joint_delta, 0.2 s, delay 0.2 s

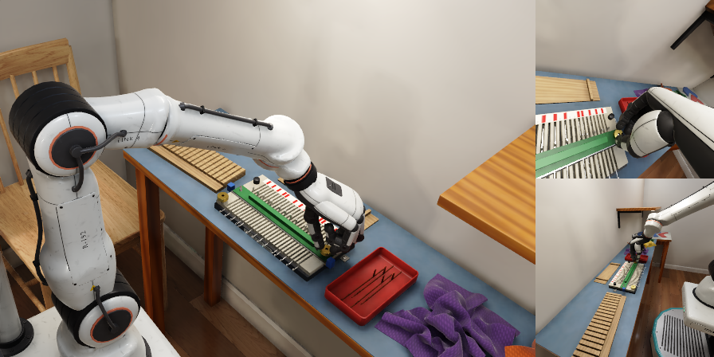R joints 2 -9 127 -49 44 52, 538 -84 63, -1 0 -100, 76 -64 0, 9, tips 21 51 177, 33 81 178, 9 82 177, -14 57 94, -30 55 85. Torso joints 339. Base. Camera -182 -648 936, 53 57 -62, 77 -63 8

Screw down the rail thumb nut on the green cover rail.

R436574438377714747501t500500500i501501500m500501501r500500500l500500500 B500500500
